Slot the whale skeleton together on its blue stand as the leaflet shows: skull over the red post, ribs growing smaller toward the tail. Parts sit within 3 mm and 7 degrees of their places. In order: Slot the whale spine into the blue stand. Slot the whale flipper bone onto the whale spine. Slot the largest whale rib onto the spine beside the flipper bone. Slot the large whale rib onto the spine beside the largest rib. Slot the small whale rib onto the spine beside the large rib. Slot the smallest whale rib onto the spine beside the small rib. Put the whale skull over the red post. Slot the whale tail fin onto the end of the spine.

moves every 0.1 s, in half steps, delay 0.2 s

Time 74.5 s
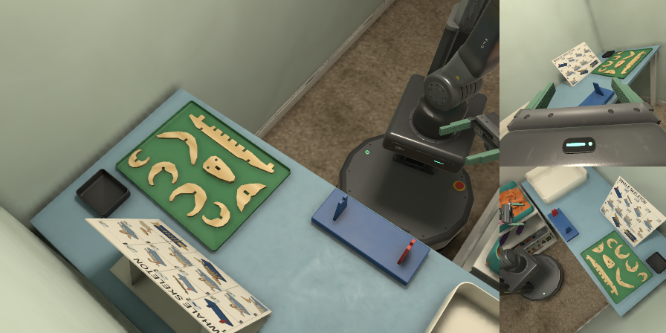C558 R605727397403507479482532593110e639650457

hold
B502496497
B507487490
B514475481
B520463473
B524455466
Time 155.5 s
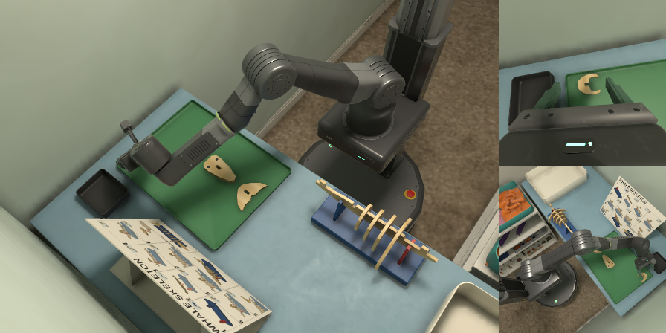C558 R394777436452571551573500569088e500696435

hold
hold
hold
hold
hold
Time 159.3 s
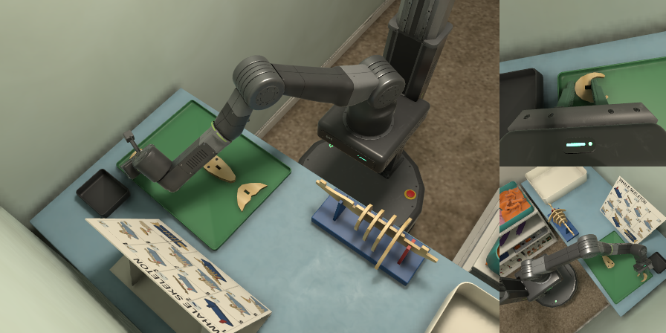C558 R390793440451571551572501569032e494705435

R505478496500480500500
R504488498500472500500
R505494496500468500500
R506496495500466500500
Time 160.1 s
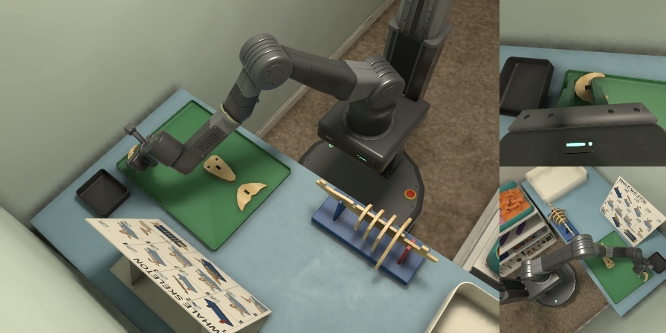C558 R391787439438571535549500587032e499693442

R508496496500466500500
R508498496498466499500
R507500497498470499500
R507506497500476500500
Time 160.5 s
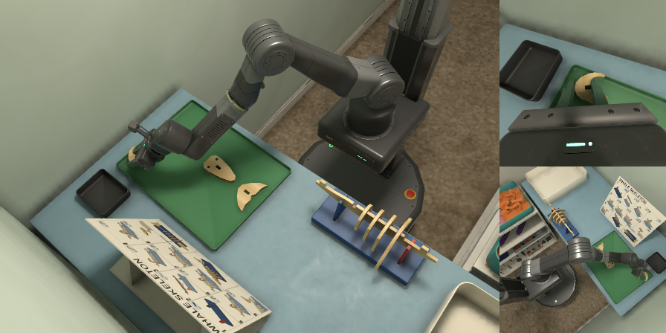C558 R392787437430570515521500598032e501688448

R506514499500486500500
R503518500
R503522500
R503516500
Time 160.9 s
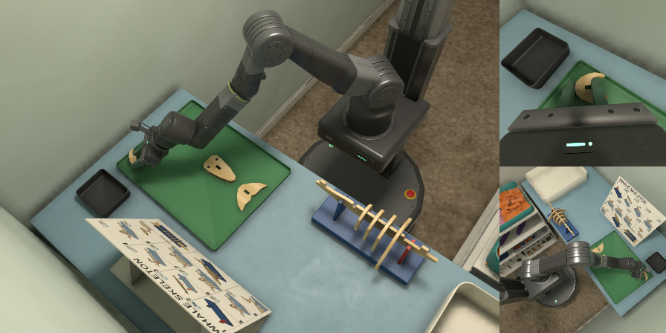C558 R393789437429571502503500600032e500687452

hold
R502498501
hold
hold
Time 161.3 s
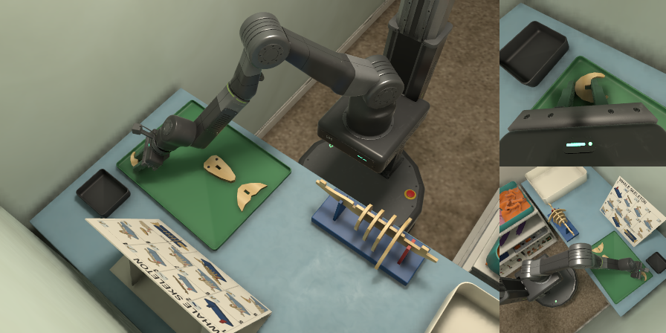C558 R393793437429571502503500600032e498689453

R503498500500500500514
R503498500500500500512
hold
hold
hold
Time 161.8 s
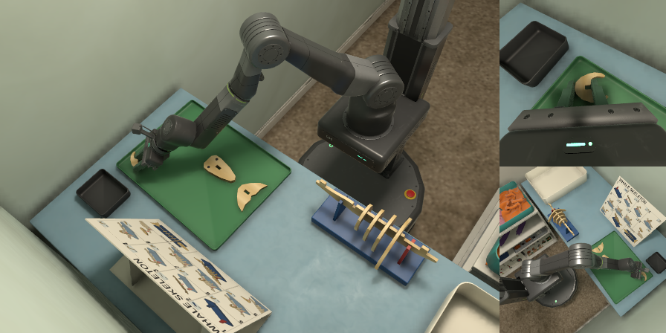C558 R393793437430571502503500600033e498689453

hold
hold
hold
R503478500500500503529
R503458500
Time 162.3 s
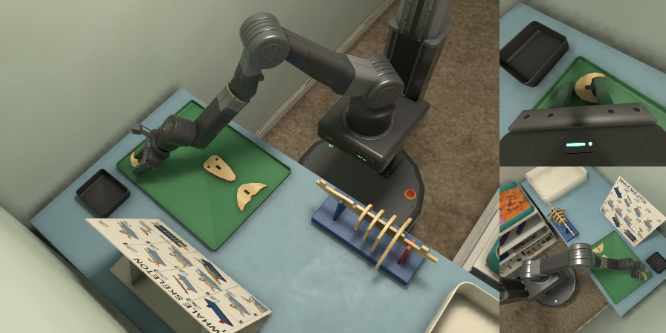C558 R393793437430571502503500600044e498689453

R501454498504510501500
R499462494507520500500
R497470493507528500500
R498472496506534502500
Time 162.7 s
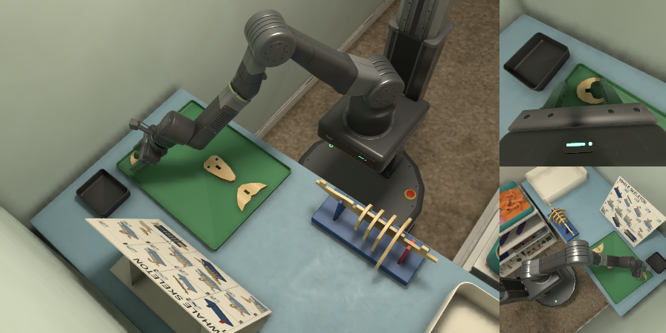C558 R393785436429570507508498600073e501686451

R498478496506536502500
R500482497506536502500
R498484499503534502500
R497484500500534503500
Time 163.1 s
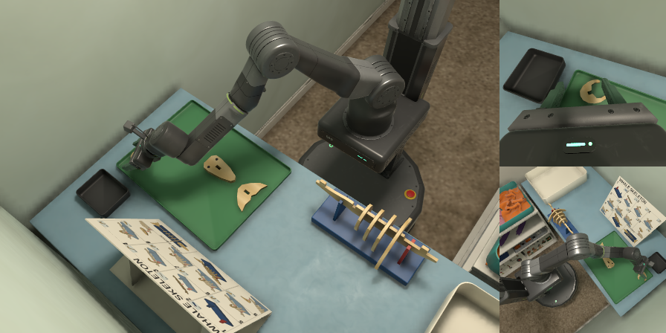C558 R392780435432569524529495596073e503688443

R499488502502536501500
R503490500502536501500
R503490500500536503500
R503488502500536503500
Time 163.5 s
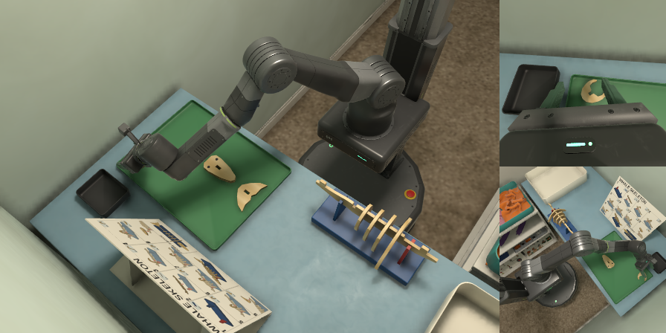C558 R391778435440568543554494584073e501693437

R504490501500534503500
R506490502500534503500
R508490503500536503500
R509492501500536503500
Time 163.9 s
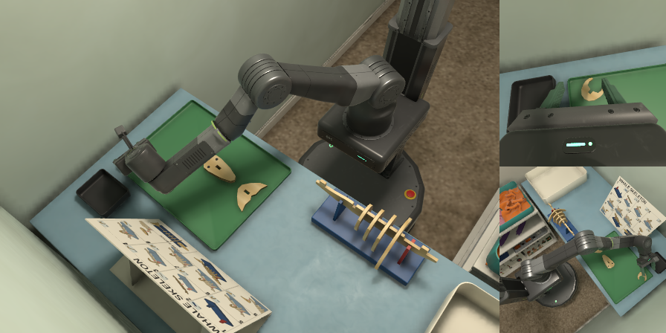C558 R392776435455567559576495564073e497701432

R510494500500534503500
R512494501499534504500
R515496503499534504500
R515502506502532504500
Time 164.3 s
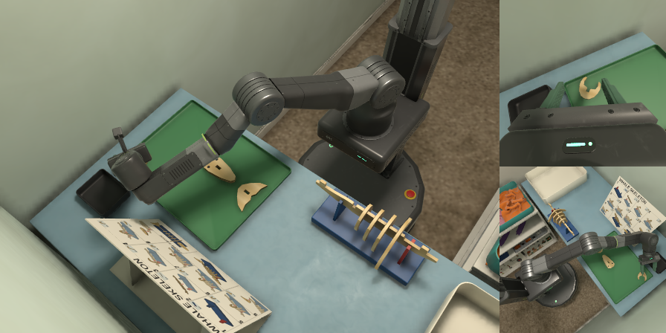C558 R393774436471566569591497541073e493712428

R511512508500526503500
R509522509500518503500
R506526512500510503500
R505526511
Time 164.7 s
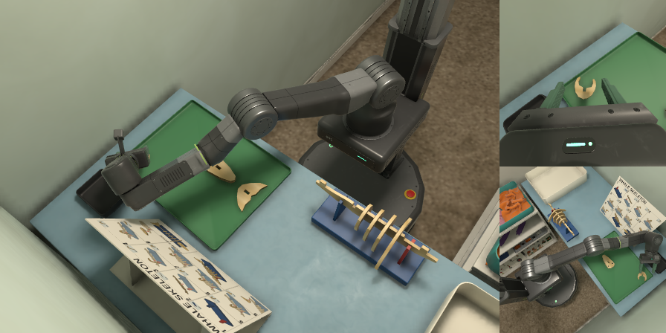C558 R395776437485566574598500520073e489724427

R503516507
hold
hold
hold
